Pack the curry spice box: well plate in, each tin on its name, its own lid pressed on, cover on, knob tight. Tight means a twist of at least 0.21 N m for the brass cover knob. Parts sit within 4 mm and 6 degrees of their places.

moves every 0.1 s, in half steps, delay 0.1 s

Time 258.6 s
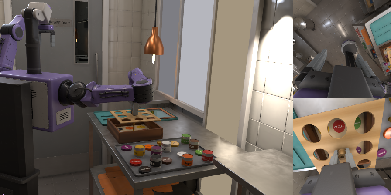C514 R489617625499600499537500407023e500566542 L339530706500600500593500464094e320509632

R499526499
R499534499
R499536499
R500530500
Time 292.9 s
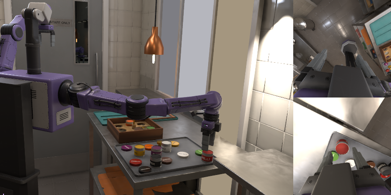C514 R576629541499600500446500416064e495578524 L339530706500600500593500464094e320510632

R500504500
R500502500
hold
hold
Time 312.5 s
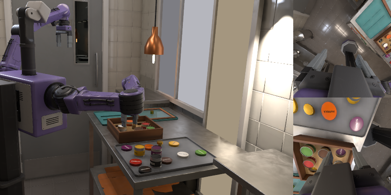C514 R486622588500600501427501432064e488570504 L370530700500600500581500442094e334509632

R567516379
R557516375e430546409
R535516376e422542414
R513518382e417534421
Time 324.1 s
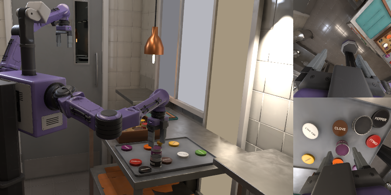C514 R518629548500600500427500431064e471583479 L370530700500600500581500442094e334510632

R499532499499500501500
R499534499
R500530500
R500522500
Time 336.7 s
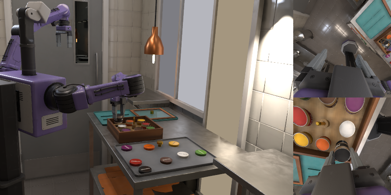C514 R466626635500600499431500428049e489561554 L370530700500600500581500442094e334510632

R503512500
hold
R500502500
hold
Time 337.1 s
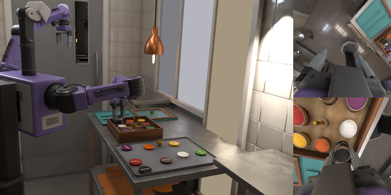C514 R466628635500600500431500428049e489563555 L370530700500600500581500442094e334510632

R500500500
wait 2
R499506499
R499512499
R499520499
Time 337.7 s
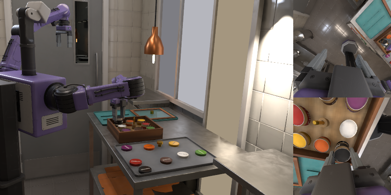C514 R466629635500600500431500428049e489564555 L370530700500600500581500442094e334510632

R499524499
R499528499
R500528500
R500524500
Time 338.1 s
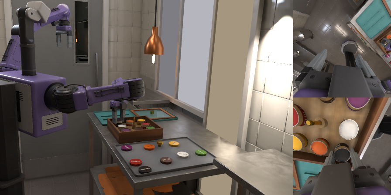C514 R466634635500600500431500428049e489566555 L370530700500600500581500442094e334510632

R499518501
hold
R500504500
hold
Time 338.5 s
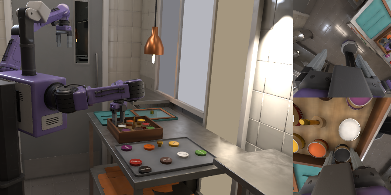C514 R466636635500600500431500428049e489566556 L370530700500600500581500442094e334510632

hold
R500500500
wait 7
R500500500500500500510
R500500500500500500508
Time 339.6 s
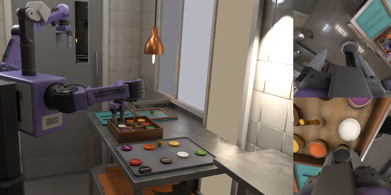C514 R466636635500600500431500428049e489566556 L370530700500600500581500442094e334510632

hold
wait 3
R500484500
R501466499
R505438493500498500500
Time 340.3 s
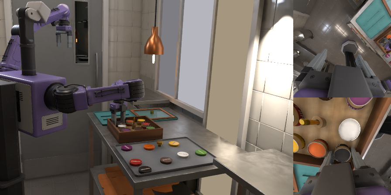C514 R466635635500600500431500428057e489566556 L370530700500600500581500442094e334510632

R511420482500496500500
R528416456500492500500
R548430431500490500500
R562458407499488501500
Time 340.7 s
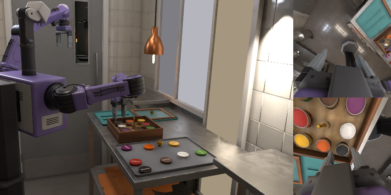C514 R469622631500600500433500426057e490559547 L370530700500600500581500442094e334510632

R569484397499488501509
R572506394499488501500
R572518394500488500500
R572524394499488499500
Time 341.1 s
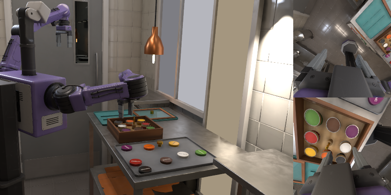C514 R481619614500600501438500421066e492561528 L370530700500600500581500442094e334510633

R570528392497488500500
R573528393497488500500
R573528393499488501500
R572530394500488500500
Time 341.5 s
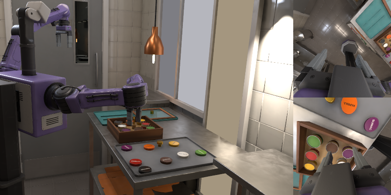C514 R491622598500600501443500418066e491565514 L370530700500600500581500442094e334510633

R570530395499488499500
R567530401499490499500
R561530409497492500500
R547530432497494500500
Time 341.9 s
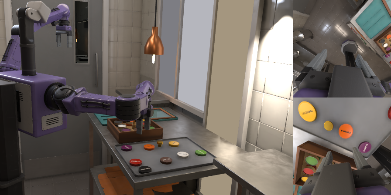C514 R505628578499600501450501413066e484576495 L370530700500600500581500442094e334510633

R531528454
R516524475
R508516488
R503510497
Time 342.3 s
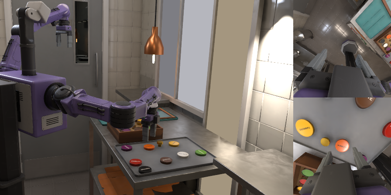C514 R510632571499600500452500412066e482578492 L370530700500600500581500442094e334510632

R500506500
hold
hold
R500500500
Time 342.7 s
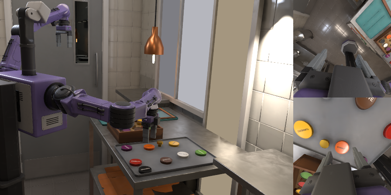C514 R510633570500600500452500412066e482578492 L370530700500600500581500442094e334510632

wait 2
R500514500
R500528500
R500544500501500499500
R500550500
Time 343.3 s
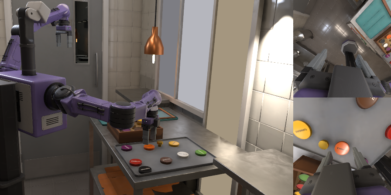C514 R510636570500600500452500412066e482578492 L370530700500600500581500442094e334510632

R500544500
R500532500
R500516500
hold
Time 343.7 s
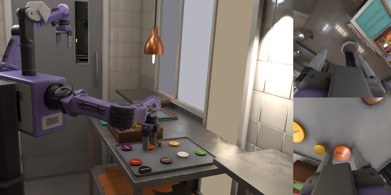C514 R510644570500600500452501412066e482579492 L370530700500600500581500442094e334510632

hold
R500500500500500500479
hold
hold
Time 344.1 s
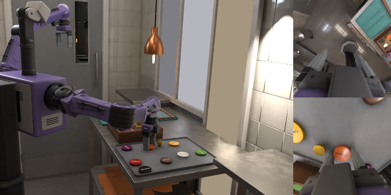C514 R510644570500600501452501412054e482579492 L370530700500600500581500442094e334510632

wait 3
R499484501
R496464504
R493436514
R488416526
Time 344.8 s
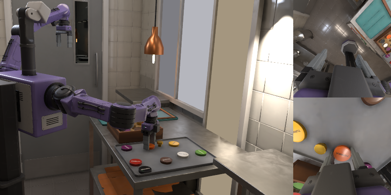C514 R510641571500600501452501412054e482579492 L370530700500600500581500442094e334510632

R481408548
R472410571
R466424591
R461440604e537446587
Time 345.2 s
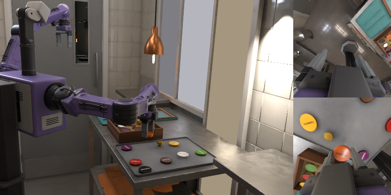C514 R507627577500600501452501412054e485574497 L370530699500600500581500442094e334510632

R456456613e534450598
R453470616
R453480619
R453486619
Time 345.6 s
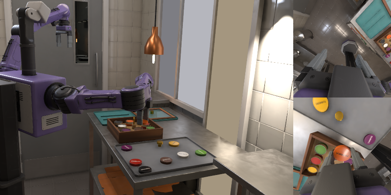C514 R500618596500600500452500412054e491565513 L370530700500600500581500442094e334510632

R452492620500500500500
R453496622
R453502622
R454506620
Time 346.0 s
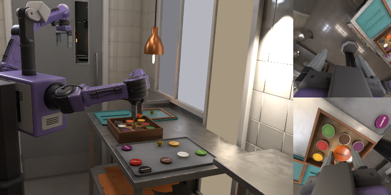C514 R492616616500600499452499412054e492559533 L370530700500600500581500442094e334510632

R456516611
R463524597
R475534568
R486538542
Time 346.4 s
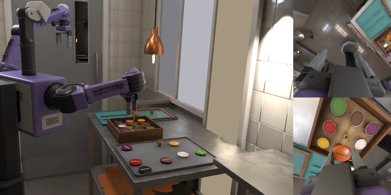C514 R483618638500600499452499412054e488558556 L370530700500600500581500442094e334510632

R496532517
R500522506
R501512499
R500506500
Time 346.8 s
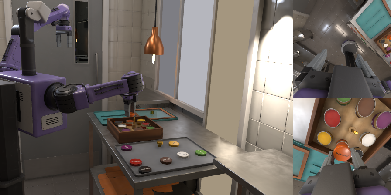C514 R482624641500600500452500412054e487561558 L370530700500600500581500442094e334510632

R500502500
R500502500
hold
hold
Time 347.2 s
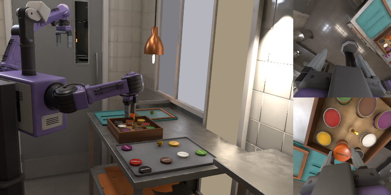C514 R482624641500600500452500412054e487561558 L370530700500600500581500442094e334510632

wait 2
R500504500
R501512499
R501522499
R501528499
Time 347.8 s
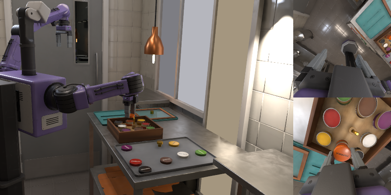C514 R482625641500600500452500412054e487561558 L370530700500600500581500442094e334510632

R500530500e504524499
R499530499e504524499
R500526500e503520500
R500526500e501514501
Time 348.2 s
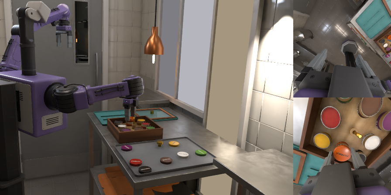C514 R483631641500600500452500412054e488565558 L370530700500600500581500442094e334510632

R500524500e500508503
R500530497
R501536499
R500538500
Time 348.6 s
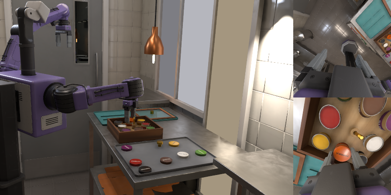C514 R483632641501600501452502413054e488566558 L370530699500600500581500442094e334510632

R501528501
hold
hold
hold
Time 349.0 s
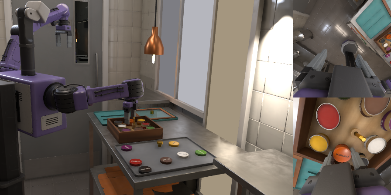C514 R482635641500600500452500413054e488567559 L370530699500600500581500442094e334510632

hold
R501510501
R501502501500500500512
R501500501
hold
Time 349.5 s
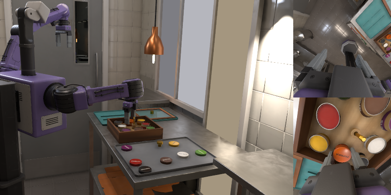C514 R483635641500600500452500413066e488567559 L370530700500600500581500442094e334510632

hold
hold
R499498499
hold
